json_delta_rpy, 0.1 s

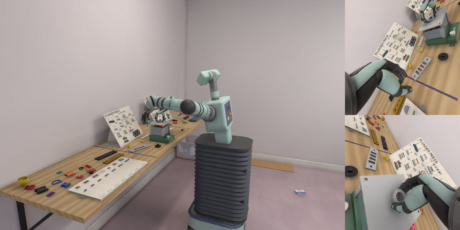R 544 3 174, 0 0 -100, 85 53 0, 31, tips 13 17 105, 20 61 106, 5 61 106. L 465 388 251, 0 0 -100, -88 48 0, 23, tips 12 -22 105, 20 -57 105, 6 -57 105. Base. Camera -334 1812 687, 38 -90 -22, -92 -39 1

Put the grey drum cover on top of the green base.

{"right": {"position": {"x": 0.6, "y": 0.4, "z": -0.7}, "rotation": {"roll": 0.6, "pitch": 0.1, "yaw": 0.0}, "grip": 0.21}}
